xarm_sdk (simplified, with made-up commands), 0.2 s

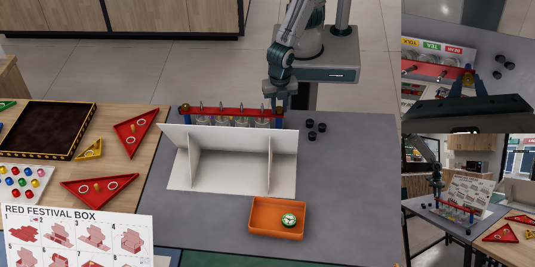R 456 -67 120, 0 0 -100, -27 96 0, 27. Base. Camera 1677 3 1202, -69 -20 -69, -19 98 -10
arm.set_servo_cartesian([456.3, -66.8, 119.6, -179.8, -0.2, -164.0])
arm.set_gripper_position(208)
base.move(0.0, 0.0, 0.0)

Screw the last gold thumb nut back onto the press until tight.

arm.set_servo_cartesian([455.3, -66.8, 119.5, -180.0, -0.2, -145.3])
arm.set_gripper_position(301)
